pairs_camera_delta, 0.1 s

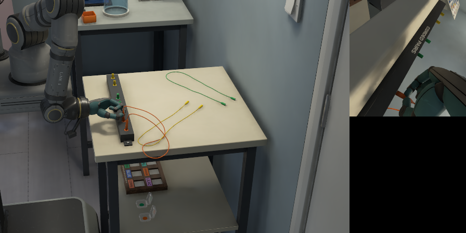R -148 -5 1748, 93 36 -10, 30 -58 76, 0, tips 12 32 90, 16 44 92, 5 38 53. Base. Camera 965, 3 -85 -52

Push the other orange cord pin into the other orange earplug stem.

position x=-1 y=+3 z=+2 rotation rx=+0.0 ry=-0.1 rz=+0.2 thumb thumb_x=+6 thumb_y=+21 thumb_z=-15 index index_x=+6 index_y=-22 index_z=-21 middle middle_x=+0 middle_y=+0 middle_z=+0
